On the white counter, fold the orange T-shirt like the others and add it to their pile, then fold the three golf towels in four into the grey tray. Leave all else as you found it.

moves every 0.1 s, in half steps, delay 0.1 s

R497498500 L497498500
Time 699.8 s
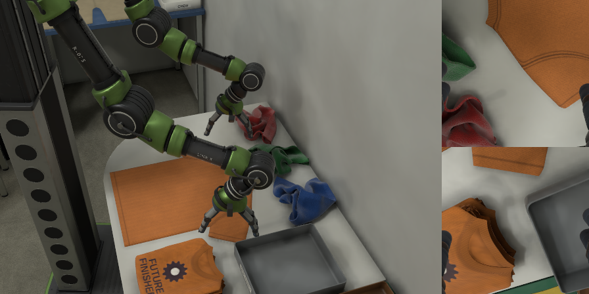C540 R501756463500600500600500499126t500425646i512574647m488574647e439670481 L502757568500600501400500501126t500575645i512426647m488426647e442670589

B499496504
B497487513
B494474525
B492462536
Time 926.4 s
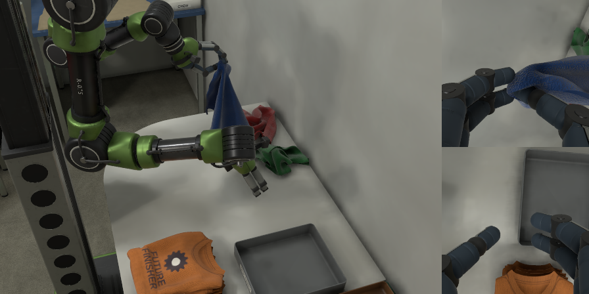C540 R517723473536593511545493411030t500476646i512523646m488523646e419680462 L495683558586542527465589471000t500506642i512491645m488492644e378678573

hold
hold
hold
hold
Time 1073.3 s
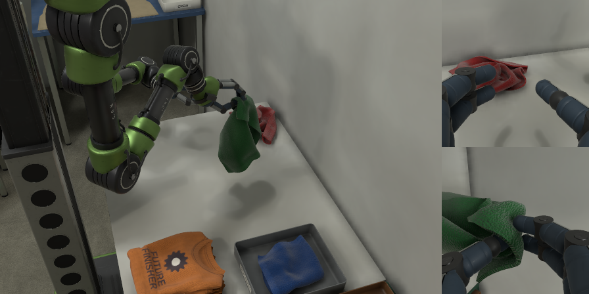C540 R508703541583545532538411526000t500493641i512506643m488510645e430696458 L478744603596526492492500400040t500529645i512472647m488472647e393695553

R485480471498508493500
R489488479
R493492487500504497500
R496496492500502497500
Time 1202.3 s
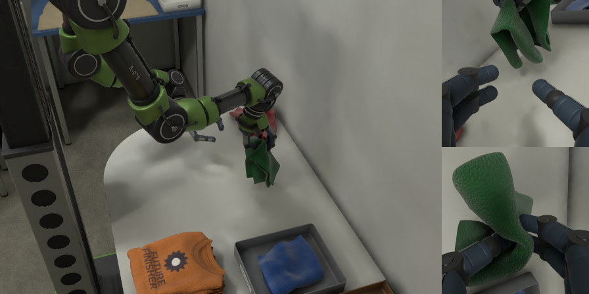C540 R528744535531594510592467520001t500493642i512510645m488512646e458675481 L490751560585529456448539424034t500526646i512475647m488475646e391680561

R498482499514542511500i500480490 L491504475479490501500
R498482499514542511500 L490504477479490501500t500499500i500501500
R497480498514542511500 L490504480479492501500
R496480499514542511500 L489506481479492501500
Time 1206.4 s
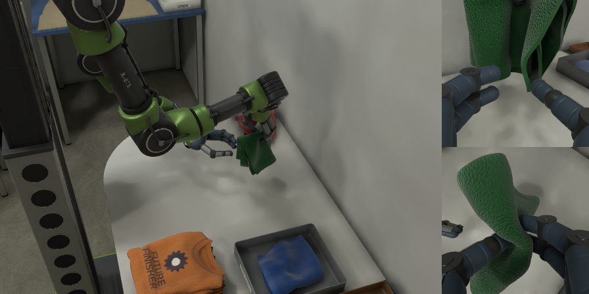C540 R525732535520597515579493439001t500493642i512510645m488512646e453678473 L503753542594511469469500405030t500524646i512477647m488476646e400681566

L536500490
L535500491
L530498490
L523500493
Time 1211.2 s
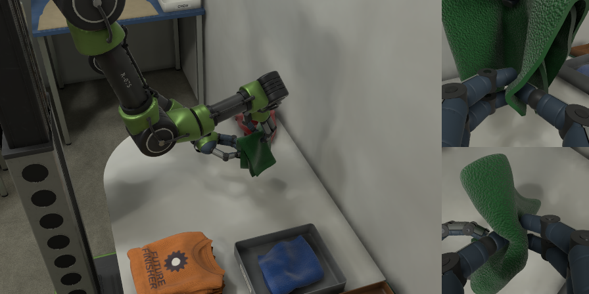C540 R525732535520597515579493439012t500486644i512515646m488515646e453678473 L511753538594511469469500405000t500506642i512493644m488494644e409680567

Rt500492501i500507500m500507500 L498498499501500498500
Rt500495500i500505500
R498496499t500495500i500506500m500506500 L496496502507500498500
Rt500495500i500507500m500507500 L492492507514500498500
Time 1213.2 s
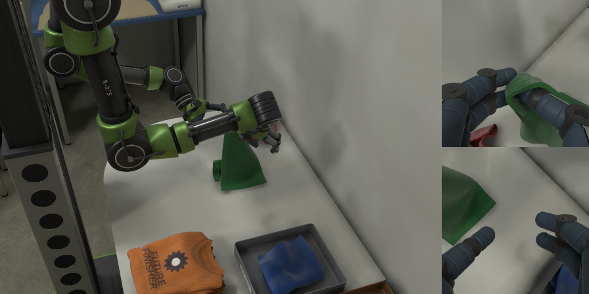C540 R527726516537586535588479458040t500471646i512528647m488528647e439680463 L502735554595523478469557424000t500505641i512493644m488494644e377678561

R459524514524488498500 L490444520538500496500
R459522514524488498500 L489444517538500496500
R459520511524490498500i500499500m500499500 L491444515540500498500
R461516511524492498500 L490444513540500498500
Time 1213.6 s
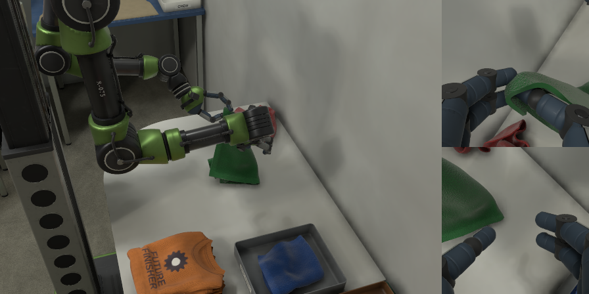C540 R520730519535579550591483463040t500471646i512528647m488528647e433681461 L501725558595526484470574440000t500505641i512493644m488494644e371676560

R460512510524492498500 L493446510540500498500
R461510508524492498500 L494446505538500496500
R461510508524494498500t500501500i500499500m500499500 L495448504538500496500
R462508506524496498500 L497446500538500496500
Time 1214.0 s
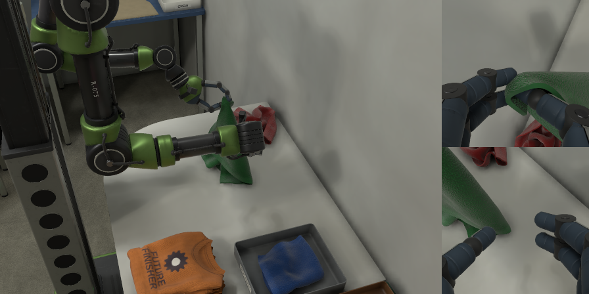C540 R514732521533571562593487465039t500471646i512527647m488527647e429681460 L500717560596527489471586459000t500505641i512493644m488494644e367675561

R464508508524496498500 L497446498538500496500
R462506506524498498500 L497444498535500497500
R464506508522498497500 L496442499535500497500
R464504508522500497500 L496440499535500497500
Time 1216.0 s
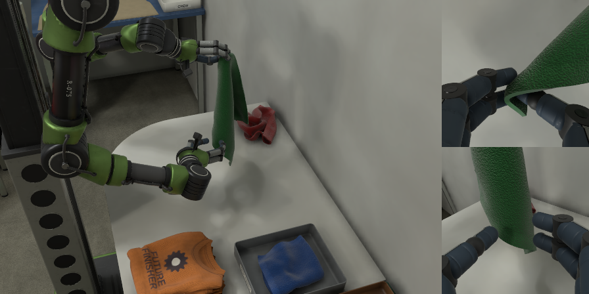C540 R488736528548525584587499451034t500474646i512525647m488525646e406677453 L499678560598517512479582552000t500505641i512493644m488494644e372676578

R473510502508514496500
R474510500508512496500
R480508500505510496500
R486506499504508498500 L500500500
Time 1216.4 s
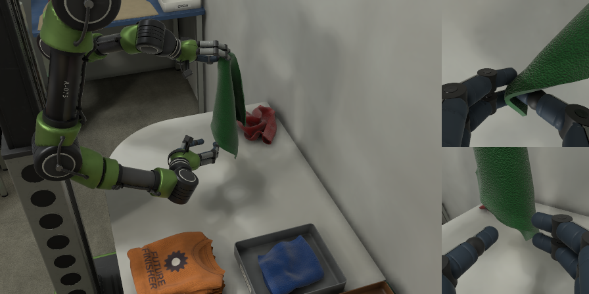C540 R484738529555520581583499444033t500474646i512524646m488524646e403675450 L498677560598517513479581555000t500505641i512493644m488494644e372676578

R490506500
hold
hold
hold
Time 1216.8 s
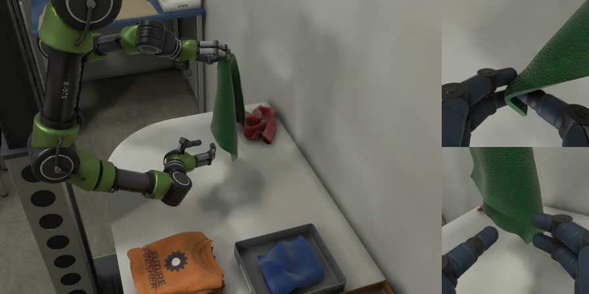C540 R482739529558518579581500441033t500474646i512524646m488524646e402675448 L499677560598517513479581555000t500505641i512493644m488494644e372676578

hold
hold
hold
R500498500
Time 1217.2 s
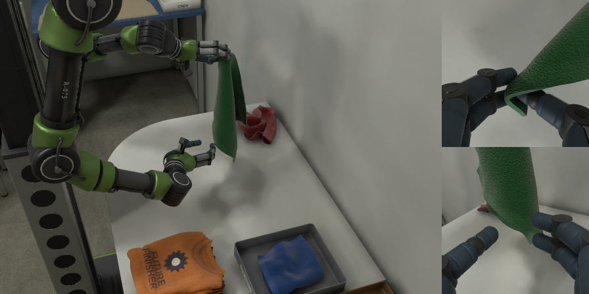C540 R482739529558518579581500441033t500474646i512524646m488524646e402675448 L499677560598517513479581555000t500505641i512493644m488494644e372676578

L499500502
hold
hold
hold
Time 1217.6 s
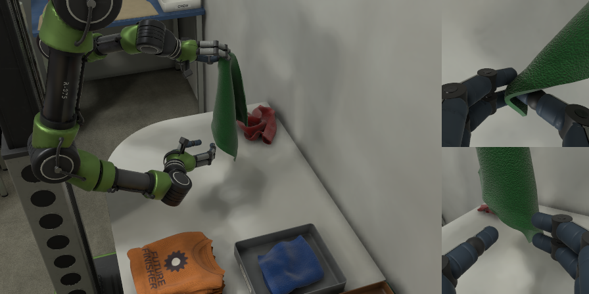C540 R482739529558518579581500441033t500474646i512524646m488524646e402675448 L499678560598517513479581555000t500505641i512493644m488494644e372676578

hold
hold
hold
hold
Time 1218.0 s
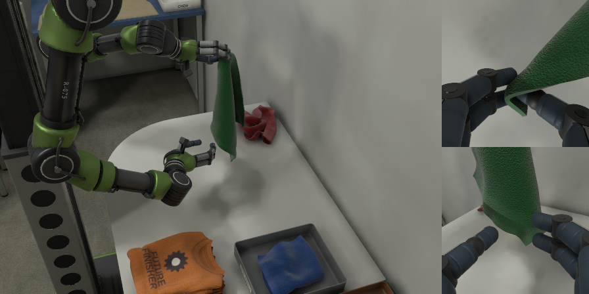C540 R482739529558518579581500441033t500474646i512524646m488524646e402675448 L499678560598517513479581555000t500505641i512493644m488494644e372676578

hold
hold
hold
hold
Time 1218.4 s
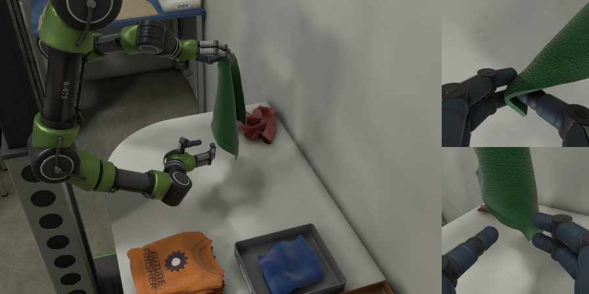C540 R482739529558518579581500441033t500474646i512524646m488524646e402675448 L499678560598517513479581555000t500505641i512493644m488494644e372676578

hold
hold
hold
hold
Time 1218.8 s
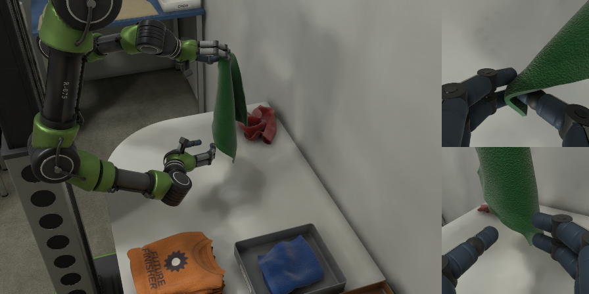C540 R482739529558518579581500441033t500474646i512524646m488524646e402675448 L499678560598517513479581555000t500505641i512493644m488494644e372676578

hold
hold
hold
hold
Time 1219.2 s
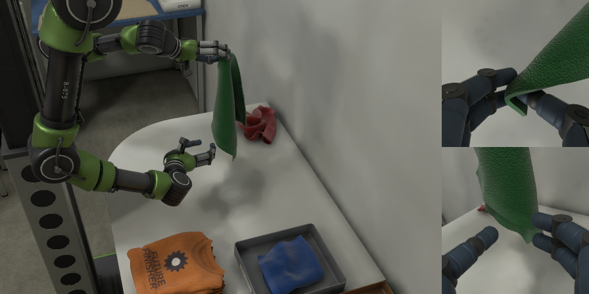C540 R482739529558518579581500441033t500474646i512524646m488524646e402675448 L499678560598517513479581555000t500505641i512493644m488494644e372676578

hold
hold
hold
hold
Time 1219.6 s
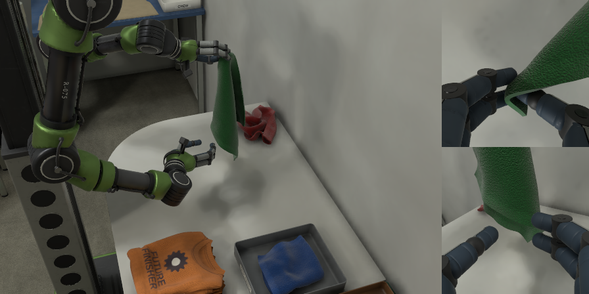C540 R482739529558518579581500441033t500474646i512524646m488524646e402675448 L499678560598517513479581555000t500505641i512493644m488494644e372676578

hold
hold
hold
hold
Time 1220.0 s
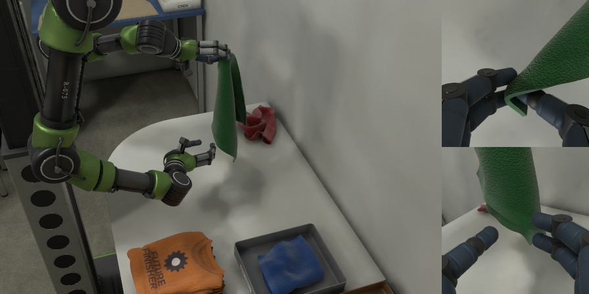C540 R482739529558518579581500441033t500474646i512524646m488524646e402675448 L499678560598517513479581555000t500505641i512493644m488494644e372676578

hold
hold
hold
hold
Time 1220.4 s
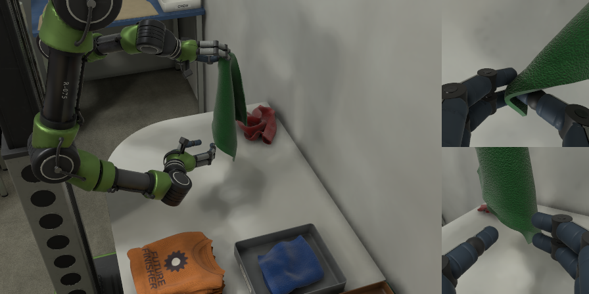C540 R482739529558518579581500441033t500474646i512524646m488524646e402675448 L499678560598517513479581555000t500505641i512493644m488494644e372676578

hold
hold
hold
hold
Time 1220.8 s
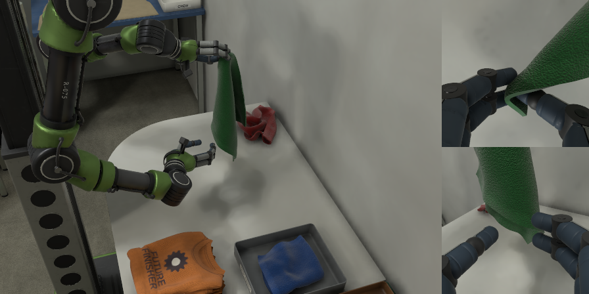C540 R482739529558518579581500441033t500474646i512524646m488524646e402675448 L499678560598517513479581555000t500505641i512493644m488494644e372676578

hold
hold
hold
hold
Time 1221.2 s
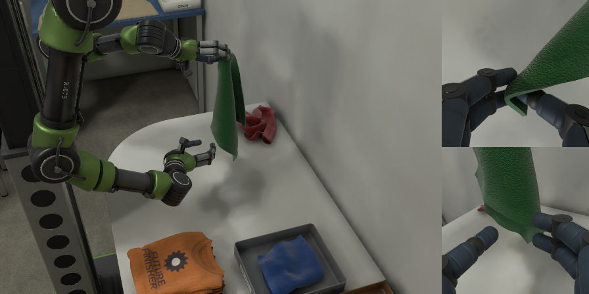C540 R482739529558518579581500441033t500474646i512524646m488524646e402675448 L499678560598517513479581555000t500505641i512493644m488494644e372676578

hold
hold
hold
hold
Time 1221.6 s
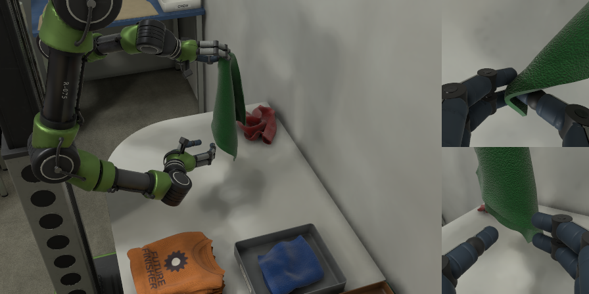C540 R482739529558518579581500441033t500474646i512524646m488524646e402675448 L499678560598517513479581555000t500505641i512493644m488494644e372676578

hold
hold
hold
hold
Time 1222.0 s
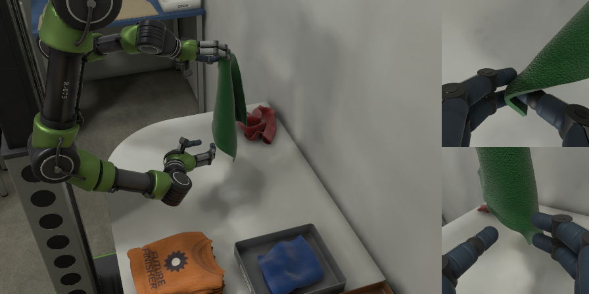C540 R482739529558518579581500441033t500474646i512524646m488524646e402675448 L499678560598517513479581555000t500505641i512493644m488494644e372676578

hold
hold
hold
hold
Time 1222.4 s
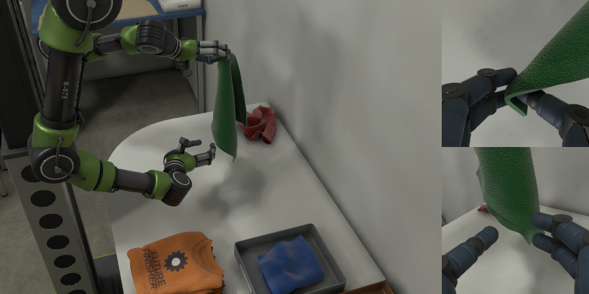C540 R482739529558518579581500441033t500474646i512524646m488524646e402675448 L499678560598517513479581555000t500505641i512493644m488494644e372676578

hold
hold
hold
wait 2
L498500499500502500500
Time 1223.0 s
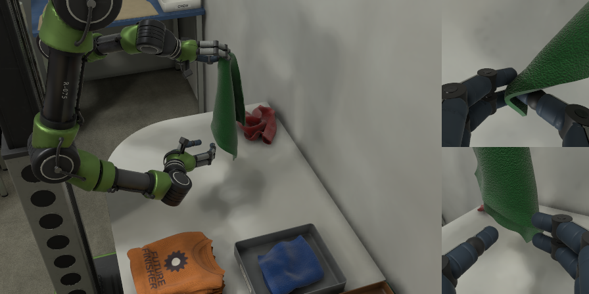C540 R482739529558518579581500441033t500474646i512524646m488524646e402675448 L499678560598517513479581555000t500505641i512493644m488494644e372676578

hold
L497500500501506498500
L497498500502508497500
L496498502502512497500
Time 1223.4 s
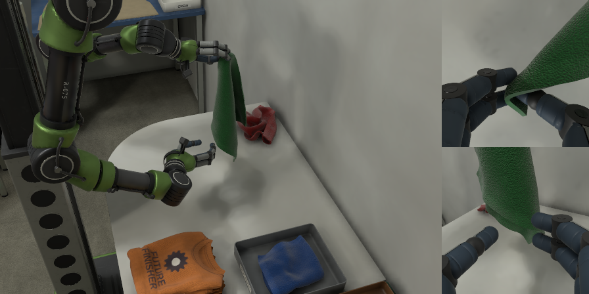C540 R482739529558518579581500441033t500474646i512524646m488524646e402675448 L498678560598517512479581555000t500505641i512493644m488494644e371676578

L496500502504514498500
L495500504504518498500
L496500505505522496500
L495500504505524494500
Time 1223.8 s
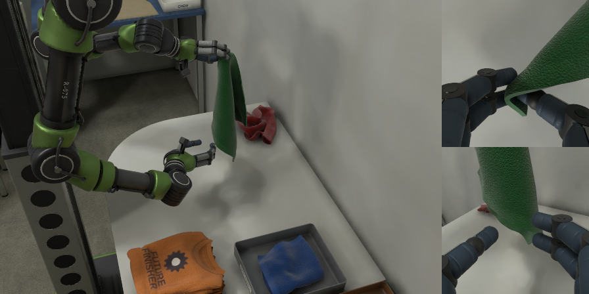C540 R482739529558518579581500441033t500474646i512524646m488524646e402675448 L498678560599515505484580558000t500505641i512493644m488494644e367674578

L495500504505526494500
L495500504505528494500
L494498505508530493500
R500500500500502500500 L494498505508532493500
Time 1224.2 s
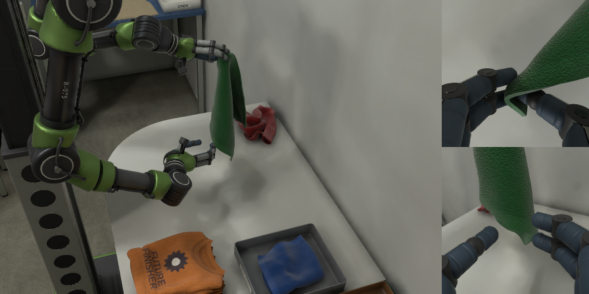C540 R482739529558518579581500441033t500474646i512524646m488524646e402675448 L498678560599513492495579561000t500505641i512493644m488494644e361672575

L494498505508532493500
R500500500500504500500 L494498505508534493500
R501500498500506500500 L495500506508534493500
R501502498500506500500 L495498506509534492500t500479487
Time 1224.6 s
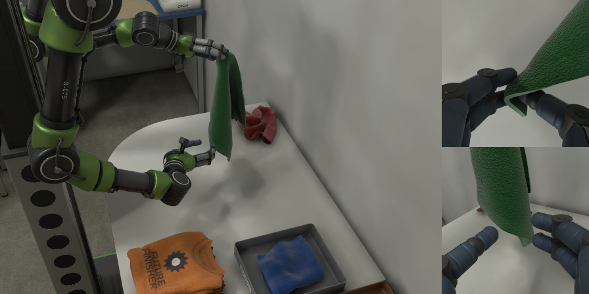C540 R482739529559518579580500440033t500474646i512524646m488524646e402675447 L497678561596510475509576564000t500505641i512493644m488494644e356670567

R501502498500506500500 L495498506507534490500
R504504498500506500500 L495498506507534490500
R504504498500506500500 L495500506508534493500i500519490
R504506498500508500500 L495498506508536493500
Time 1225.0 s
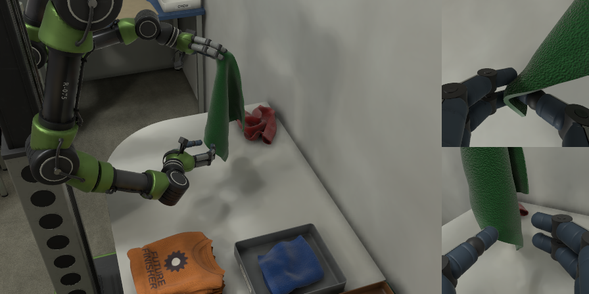C540 R483739529561518577578500438033t500474646i512524646m488524646e402675446 L496678562590508457524573564000t500505641i512493644m488494644e358671556

R505506496500508500500 L496498505508536493500
R505508496500508500500 L496498505509536492500
R508508496500508500500 L495498504509536492500
R508508496500506500500 L495500504508536493500
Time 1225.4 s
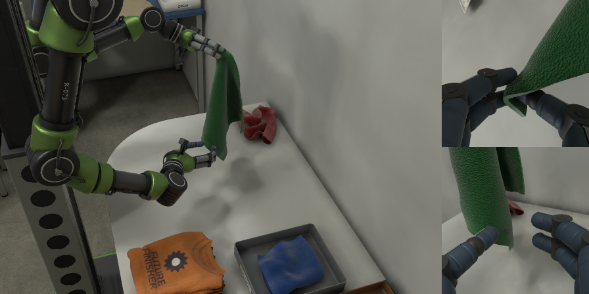C540 R483740528565518574576500434033t500474646i512524646m488524646e402675445 L495678562580506441539569560000t500505641i512493644m488494644e366673551

R508508496500506500500 L496498505508534493500
R508508496500506500500 L495498506508534493500
R508510496500506500500 L495498506506532492500
R509510495500506500500 L496500505508532493500
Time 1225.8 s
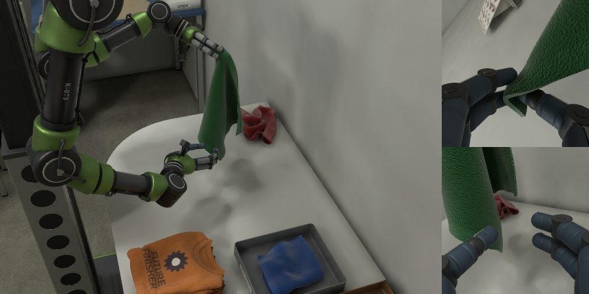C540 R485742528568518571573500431033t500474646i512524646m488524646e403675445 L494678563565506425555565553000t500505641i512493644m488494644e375676551

R509510495500506500500i500501500m500501500 L498500503508530493500
R508508496500506500500 L498500503506528495500
R506508495500506500500 L496500502504524495500
R505508496 L496498502504522495500
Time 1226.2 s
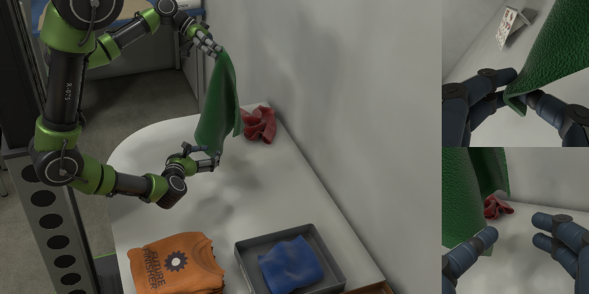C540 R487743527570518569570500429033t500474646i512525647m488525646e404675446 L493678563552507415566560545000t500505641i512493644m488494644e383679555

R505506496500504500500 L496498502504518495500
R505506496 L496498502505516496500
R504504495500504500500 L499498502504512498500
R502502497 L497500500503510500500
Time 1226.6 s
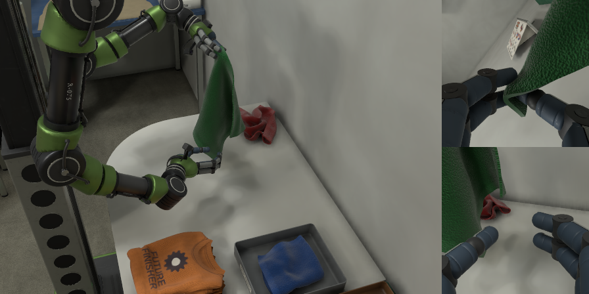C540 R488745526572518568569500427034t500474646i512525647m488525646e405676446 L493678564542508410572558538000t500505641i512493644m488494644e388680558

L500498500501506498500
hold
hold
R498500499
